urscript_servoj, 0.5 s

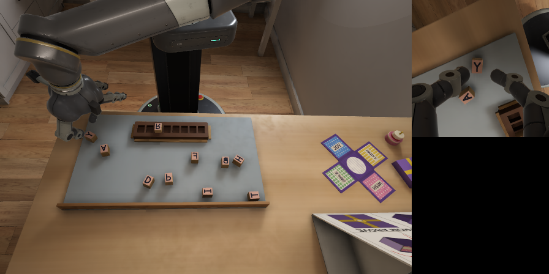R joints -20 65 -84 115 36 79 111, 392 -339 881, -17 -14 -98, -76 64 4, 30, tips 0 -28 176, 30 124 157, 0 25 178, -30 125 157. Torso joints 695. Camera 824 -160 1406, -51 20 -84, 27 96 7
servoj([-0.3469, 1.1280, -1.4614, 1.9993, 0.6277, 1.3753, 1.9328])
rq_move(205)
set_thumb([0.000, -0.028, 0.176])
set_index([0.030, 0.124, 0.157])
set_middle([0.000, 0.025, 0.178])
set_ring([-0.030, 0.125, 0.157])
set_torso([0.695])

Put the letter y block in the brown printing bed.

servoj([-0.3323, 1.1288, -1.4574, 1.9974, 0.6477, 1.3689, 1.9316])
set_middle([0.000, 0.026, 0.178])
set_ring([-0.030, 0.124, 0.158])
